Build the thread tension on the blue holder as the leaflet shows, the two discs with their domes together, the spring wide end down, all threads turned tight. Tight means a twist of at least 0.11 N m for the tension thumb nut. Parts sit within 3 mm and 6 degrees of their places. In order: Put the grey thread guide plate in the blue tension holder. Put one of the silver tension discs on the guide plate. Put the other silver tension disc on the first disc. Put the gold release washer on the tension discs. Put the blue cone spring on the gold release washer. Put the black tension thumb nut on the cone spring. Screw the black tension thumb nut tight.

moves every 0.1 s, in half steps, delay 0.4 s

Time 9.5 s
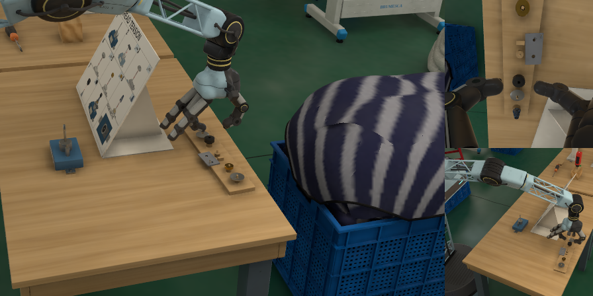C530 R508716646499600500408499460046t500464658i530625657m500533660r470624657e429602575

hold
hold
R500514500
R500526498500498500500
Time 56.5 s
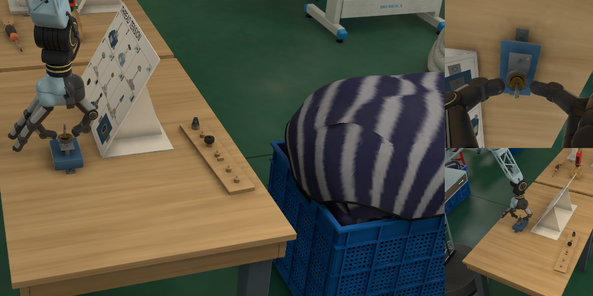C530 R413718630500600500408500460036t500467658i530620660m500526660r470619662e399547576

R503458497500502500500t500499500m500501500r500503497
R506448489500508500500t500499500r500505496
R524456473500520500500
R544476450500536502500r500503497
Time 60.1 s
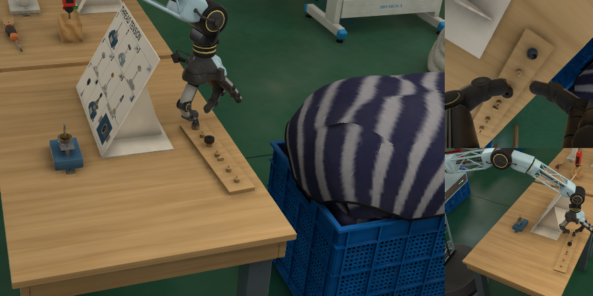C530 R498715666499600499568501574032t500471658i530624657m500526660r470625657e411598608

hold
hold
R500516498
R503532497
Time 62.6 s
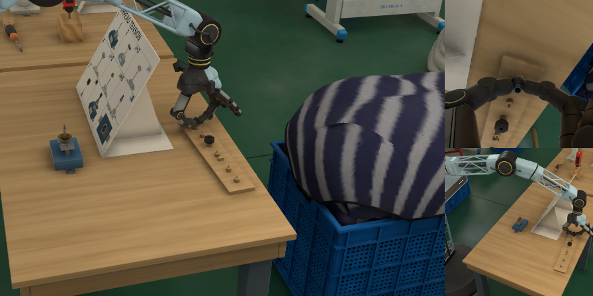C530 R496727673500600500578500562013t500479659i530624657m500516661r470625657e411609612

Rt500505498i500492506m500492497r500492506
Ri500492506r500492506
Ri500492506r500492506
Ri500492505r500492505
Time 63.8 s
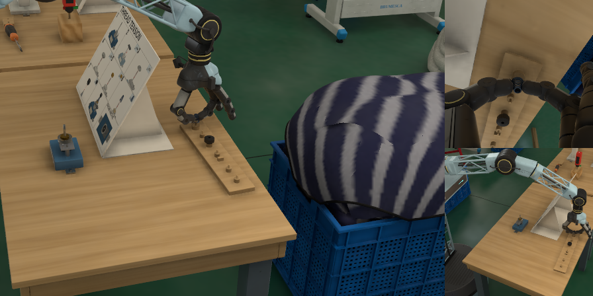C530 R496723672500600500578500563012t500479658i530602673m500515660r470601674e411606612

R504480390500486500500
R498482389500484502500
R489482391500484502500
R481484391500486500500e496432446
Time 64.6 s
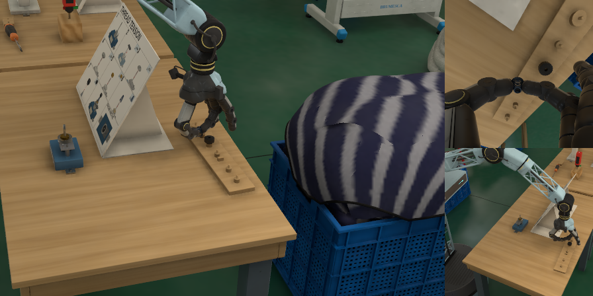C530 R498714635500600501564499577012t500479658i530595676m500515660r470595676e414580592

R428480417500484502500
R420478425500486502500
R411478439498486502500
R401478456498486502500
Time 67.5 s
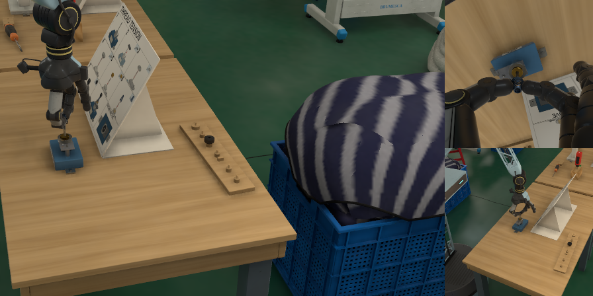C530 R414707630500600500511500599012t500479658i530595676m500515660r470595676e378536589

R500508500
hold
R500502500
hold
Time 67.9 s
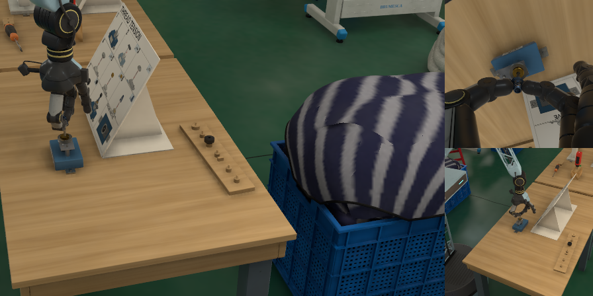C530 R414708630500600500511500599012t500479658i530595676m500515660r470595676e379537590

hold
R500514500
R500526500
R500532500
R500524500t500503498m500494497
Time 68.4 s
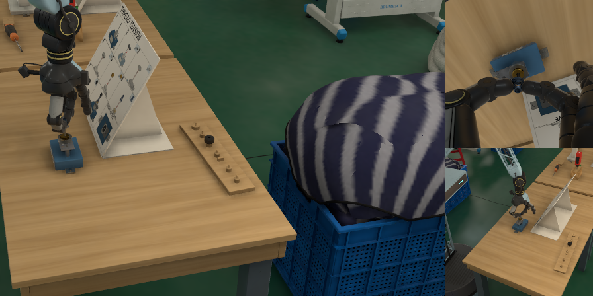C530 R415709630500600500511500599012t500479658i530595676m500515660r470595676e380537590

R498514500t500501499m500498499
R498508500t500499500m500501500
hold
Rt500499500m500501500
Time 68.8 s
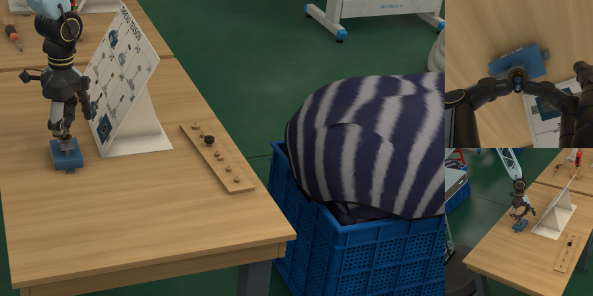C530 R415714630500600500511500599012t500479658i530595676m500515660r470595676e382541593

Rt500498500m500501500
Rt500496500m500504500
Rt500493500i500510495m500509500r500510495
Ri500517491m500509500r500519489
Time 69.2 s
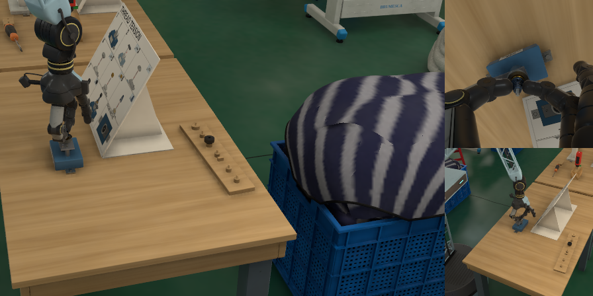C530 R414716630500600500511500599015t500478658i530595676m500516660r470595676e383542594

Rt500497500i500520488r500520488
Ri500516489r500519487
R500496500i500513490r500513491
R500480500i500510492r500509493
R502462498500498500500t500499500m500501500
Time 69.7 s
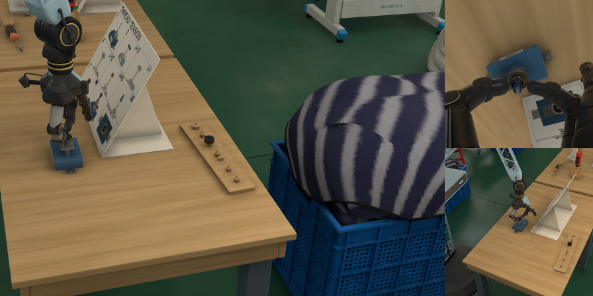C530 R414716630500600500511500599028t500472658i530606671m500524660r470607670e383542594

R507448495500490500500t500496500m500504500
R515446489500478500500r500501499
R532456476500458500500i500501499
R551470464500442500500
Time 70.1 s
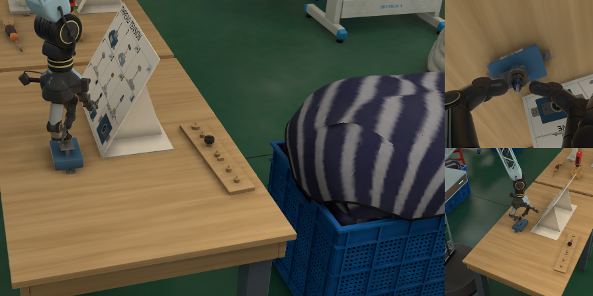C530 R414712630500600500510500599030t500472658i530623658m500526660r470623658e381539592

R564482461500436500500e538502439
R568486462500436500500e542508442
R567488468500434500500
R570492470500434500500
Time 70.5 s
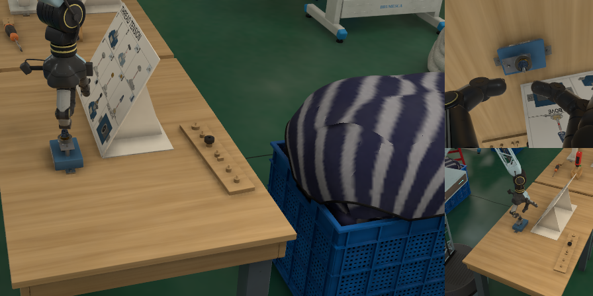C530 R419703627500600500488500599037t500469658i530624657m500529660r470624657e380534584

R573494475500434500500
R574494482500436500500
R573496485500436498500
R576498490500434498500
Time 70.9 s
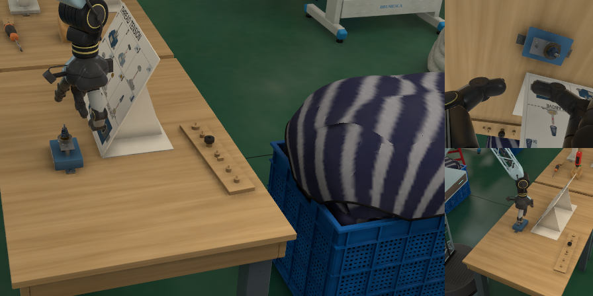C530 R433700619500600500443500582038t500468658i530624657m500529660r470624657e389536571

R577500496500434500500
R576502500500436500500
R574502506502436498500
R573502514502434498500
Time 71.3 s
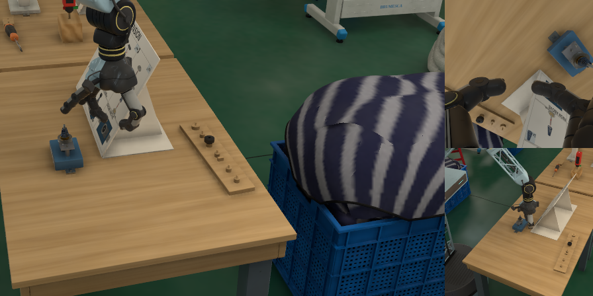C530 R451699616500600500408500540038t500468658i530624657m500529660r470624657e402543557

R573504520500434498500
R576508529500440498500
R581510540500460498500
R589514550500478498500
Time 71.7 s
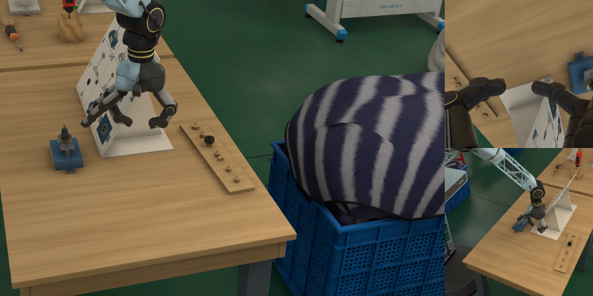C530 R467700617499600500400499492038t500468658i530624657m500529660r470624657e413554550

R588520565
R582526573
R573532578
R563538575
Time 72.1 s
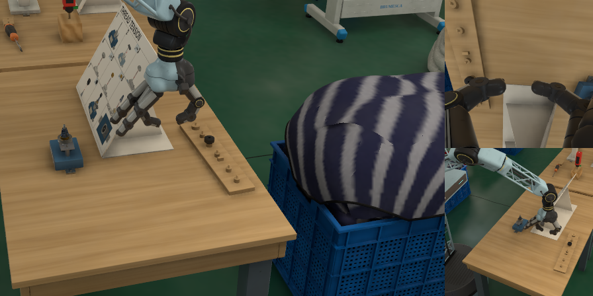C530 R482701624499600500408499462038t500468658i530624657m500529660r470624657e420565550

R549544566
R533546552
R517544533
R508536518
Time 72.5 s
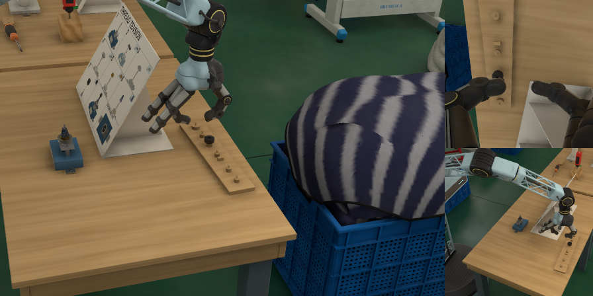C530 R500708642499600500409499460038t500468658i530624657m500529660r470624657e428589567

R503520507
hold
hold
hold
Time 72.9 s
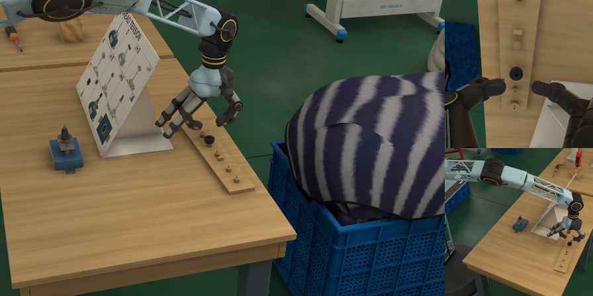C530 R505717649499600500408499460038t500468658i530624657m500529660r470624657e429602576

R500516502
R498532502
R498544502
R500542500
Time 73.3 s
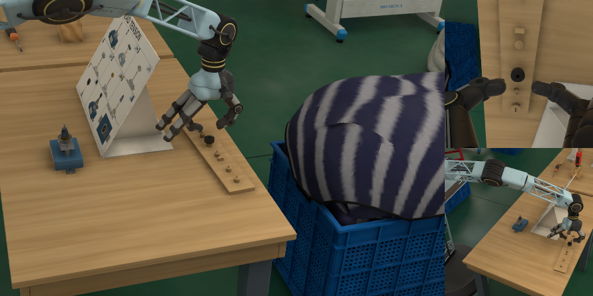C530 R505718649500600500408500460038t500468658i530624657m500529660r470624657e429602576

R500530500
R498518500
R498508500
hold
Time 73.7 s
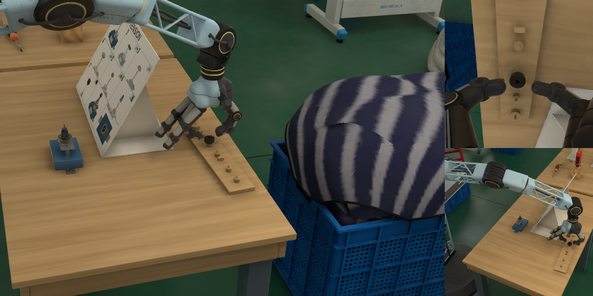C530 R505724650500600500408500460038t500468658i530624657m500529660r470624657e429606577

hold
R500500500t500505500m500496500
Rt500509500m500493500
Rt500512500m500490500
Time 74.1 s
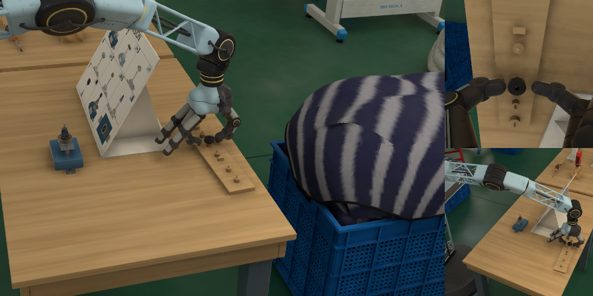C530 R504728650500600500408500460038t500468658i530624657m500529660r470624657e429609577

Rt500499500m500499500
Rt500499499i500498502m500499498r500498502
Rt500500498i500493506m500496496r500493506
Rt500506498m500490496
Ri500492506m500492497r500492506
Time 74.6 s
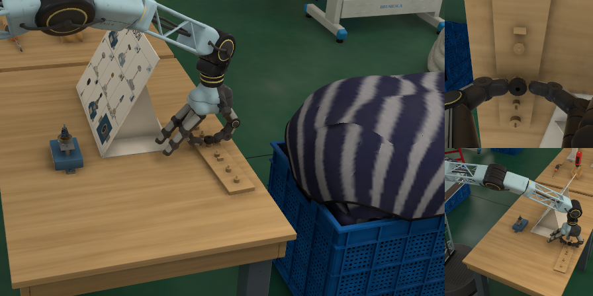C530 R505728650500600500408500460024t500476658i530624657m500523660r470624657e429609577

Rt500506498i500492506m500493498r500492506
Ri500492506m500492497r500492506
Ri500492505r500492505
Ri500492505r500492505
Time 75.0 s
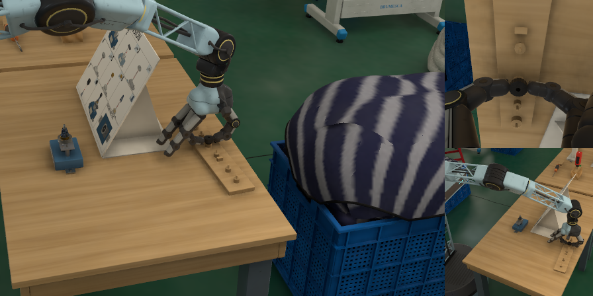C530 R504728650500600500408500460023t500475657i530619662m500521658r470619662e429609577

Rt500505498i500492505r500492505
R500494500i500492505r500492505
R500486500i500492504r500492504
R500476498
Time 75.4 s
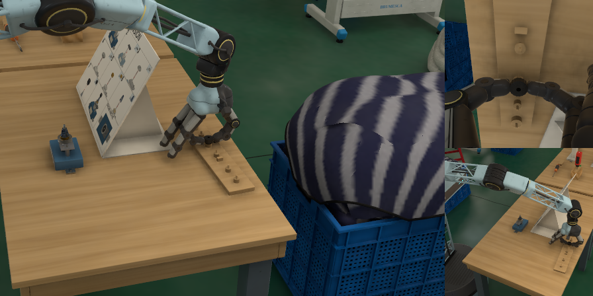C530 R504728650500600500408500460022t500476657i530609669m500521659r470609669e429609577

R499468496
R492458488500498500500i500496502r500496501
R483450474500496500500
R469446454500496502500
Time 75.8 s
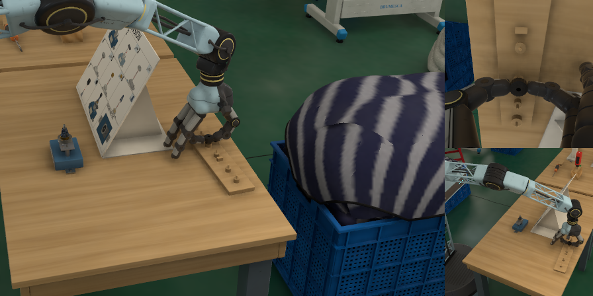C530 R505727650500600500408500460022t500476657i530601674m500521659r470601674e429608577

R457448437500494502500
R443456426500494502500
R431464423500494502500
R422470427500494502500
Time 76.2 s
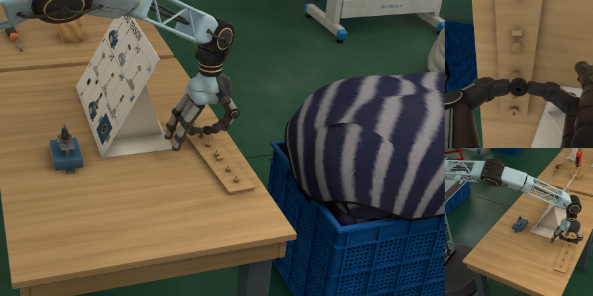C530 R503719647501600500409501459022t500476657i530596676m500521659r470595676e429599573

R414476434500494502500
R406482442500494502500e467428446
R400486451500494502500
R395490464500494502500
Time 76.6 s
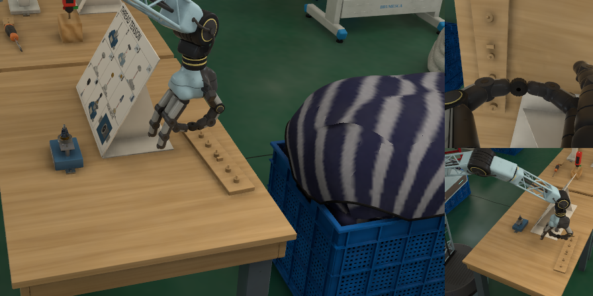C530 R492709632501600500411501455022t500476657i530595677m500521659r470594676e426579559

R393492476500494502500
R390494490499492504500
R389496500499492504500
R391500513500494502500
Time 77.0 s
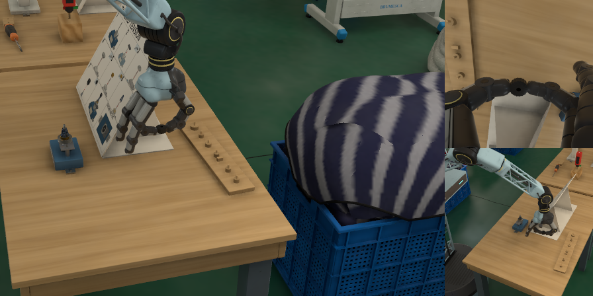C530 R473705620501600501413501451022t500476657i530595677m500521659r470594676e418563548

R392502523498494502500
R397502532498494502500
R401504540500494502500
R413508542500494502500
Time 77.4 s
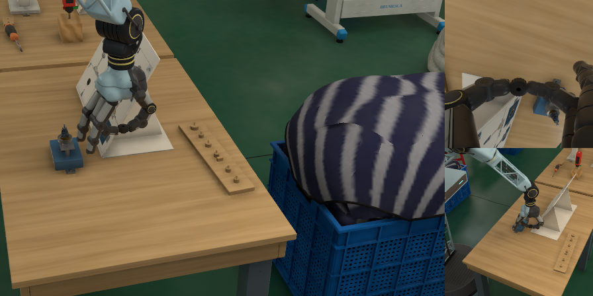C530 R450704616501600501415501447022t500476657i530595677m500521659r470594676e410551547

R428510539500496502500
R447510535500496502500
R461510526
R478508516
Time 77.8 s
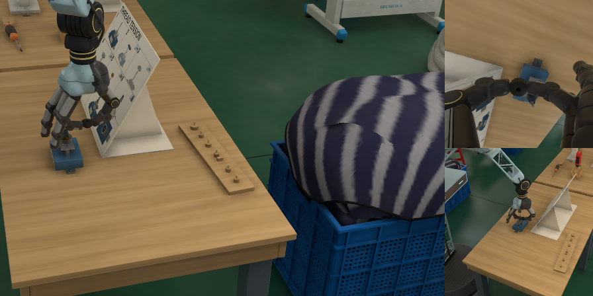C530 R425705623501600500418501443022t500476657i530595677m500521659r470594676e402543558

R492504507
R500500502
hold
R500500500
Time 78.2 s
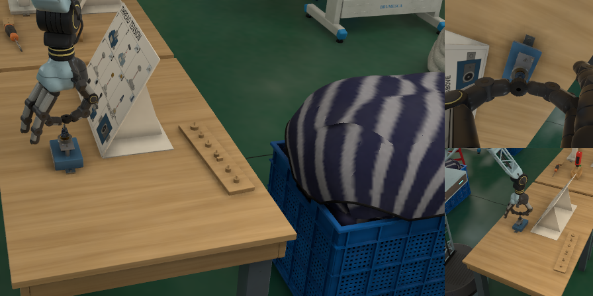C530 R415707629500600500419500441022t500476657i530595677m500521659r470594676e400543565

R500502500
R500506500
R502508502
R502508500
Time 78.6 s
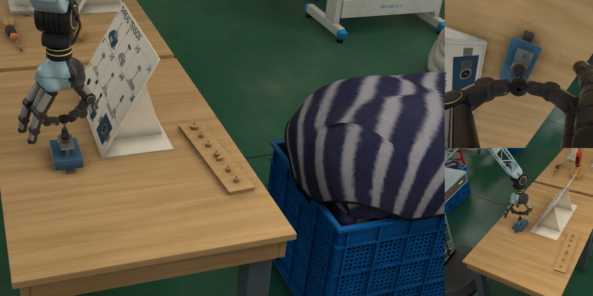C530 R414707630500600500419500441022t500476657i530595677m500521659r470594676e400543565

R500508500
R498510500
R500508500
hold
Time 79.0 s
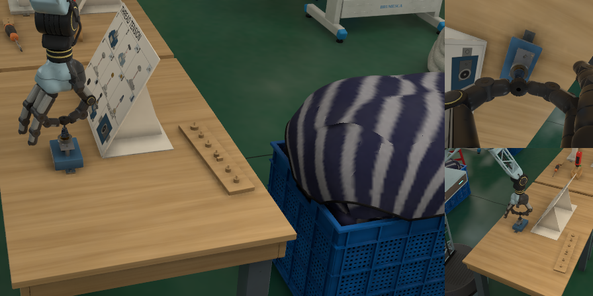C530 R414709630500600500419500441022t500476657i530595677m500521659r470594676e400544566

hold
hold
R500500500
R498502498500506500500
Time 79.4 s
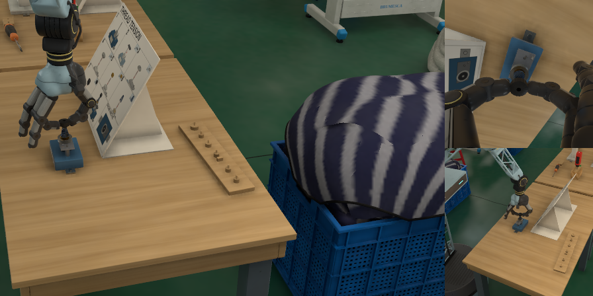C530 R414710630500600500419500441022t500476657i530595677m500522659r470594676e401545567

R498502498500540500500
R498500500500576500500
R498500500500596500500
R498500500500598500500
R498500500500598500500
